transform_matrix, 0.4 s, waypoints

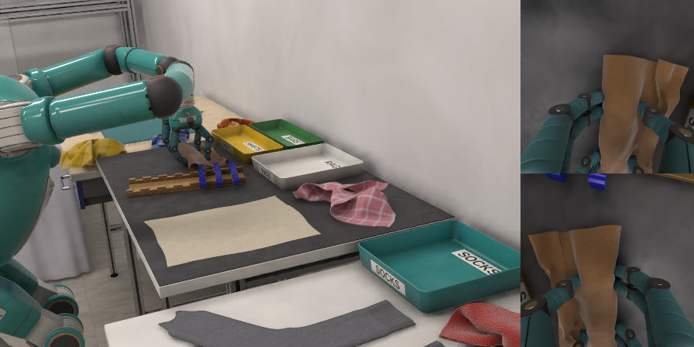R 515 -66 17, 0 0 -100, -100 3 0, 45, tips 0 -47 145, 12 16 147, -12 15 146. L 515 44 18, 1 0 -100, 100 -3 1, 45, tips 0 50 145, 12 -12 147, -12 -12 147. Base. Camera 115 -1749 498, 32 90 -30, 93 -36 -8
right matrix: -0.029 -1.000 0.002 0.515 -1.000 0.029 0.000 -0.066 0.000 -0.002 -1.000 0.017; gripper: 0.045; thumb: 0.000 -0.047 0.145; index: 0.012 0.016 0.147; middle: -0.012 0.015 0.146
left matrix: 0.032 0.999 0.009 0.515 0.999 -0.032 0.003 0.044 0.003 0.009 -1.000 0.018; gripper: 0.045; thumb: 0.000 0.050 0.145; index: 0.012 -0.012 0.147; middle: -0.012 -0.012 0.147
base: 0.000 0.000 0.000

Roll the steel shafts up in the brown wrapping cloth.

right matrix: -0.028 -1.000 0.001 0.516 -1.000 0.028 0.000 -0.066 0.000 -0.001 -1.000 0.018; gripper: 0.030; thumb: 0.000 -0.031 0.144; index: 0.012 0.002 0.142; middle: -0.012 0.007 0.143
left matrix: 0.031 0.999 0.005 0.517 1.000 -0.031 0.004 0.044 0.004 0.005 -1.000 0.019; gripper: 0.029; thumb: 0.000 0.032 0.144; index: 0.012 0.002 0.142; middle: -0.012 0.001 0.142
